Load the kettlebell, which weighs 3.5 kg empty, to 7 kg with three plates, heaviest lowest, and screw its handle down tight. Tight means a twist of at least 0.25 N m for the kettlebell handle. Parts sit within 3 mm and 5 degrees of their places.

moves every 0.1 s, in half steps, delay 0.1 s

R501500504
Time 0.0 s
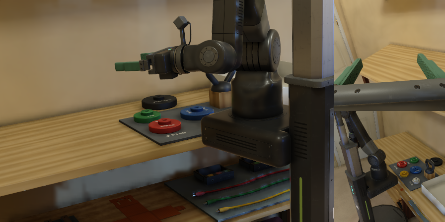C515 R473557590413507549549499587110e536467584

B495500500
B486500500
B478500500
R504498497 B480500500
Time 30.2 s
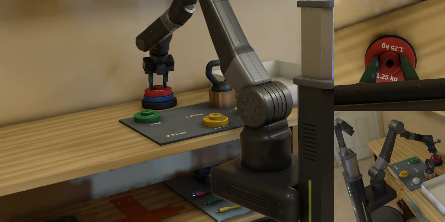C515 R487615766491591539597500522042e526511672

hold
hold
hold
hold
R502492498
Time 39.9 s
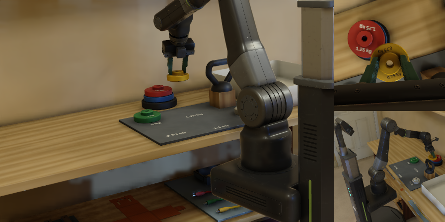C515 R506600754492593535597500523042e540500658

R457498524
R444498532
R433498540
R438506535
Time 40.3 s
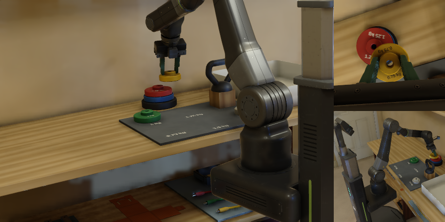C515 R497600760492594534597500523042e535504664

R457520524
R477528511
R492524503
R500520498
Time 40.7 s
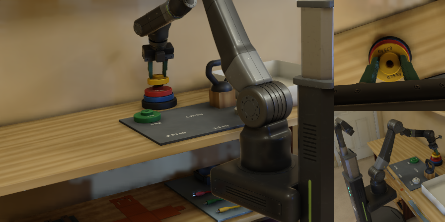C515 R487606766492593535597500523042e527510671

R502516498
R502512498
hold
hold
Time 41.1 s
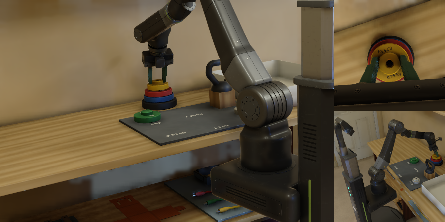C515 R487610766492593535597500523042e526511672

hold
R502500498500500500524
hold
hold
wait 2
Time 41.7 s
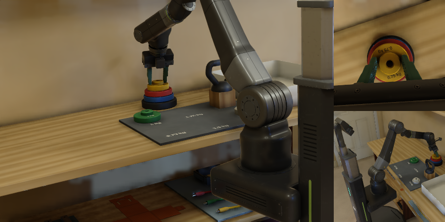C515 R487610766492593535597500523066e526511672

hold
R500498500
R500484500
R502468498500502500500
R507450495498510500500
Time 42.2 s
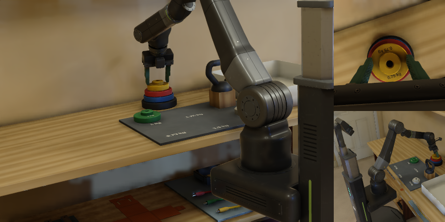C515 R487608766492593535597500523066e527510671

R515440492494518503500
R533440487490528503500
R550448481488534504497
R561460475488536504500
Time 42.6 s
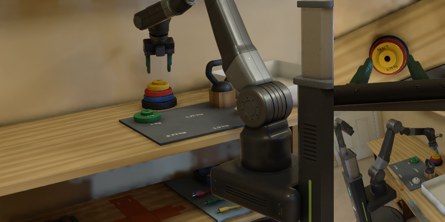C515 R491598764495595532599502511066e530507668

R569468472490538501500
R571470474490538501500
R569470474490536503500
R571470472488536504500
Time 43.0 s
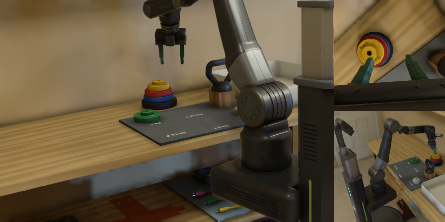C515 R504590759500597525598504483063e537503664

R571470472488538504497
R575468472490538503500
R581466469492536503500
R581468469492536503500
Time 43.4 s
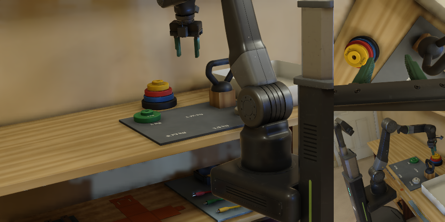C515 R519584754503598517590505456060e544500659

R575474470490538503497
R567480473490538503500
R563484475490536503500
R557490476490536503500
